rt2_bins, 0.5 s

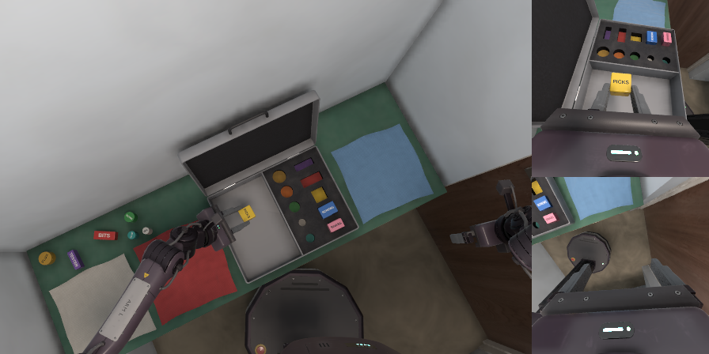R 389 -328 1134, 0 0 -100, 26 -97 0, 110. L 430 246 937, 38 -64 -67, -86 -51 0, 37. Base. Camera 335 175 2110, 18 0 -98, 2 -100 0

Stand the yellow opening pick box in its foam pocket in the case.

0 128 128 128 128 128 128 0 152 55 127 128 128 123 174 128 128 128
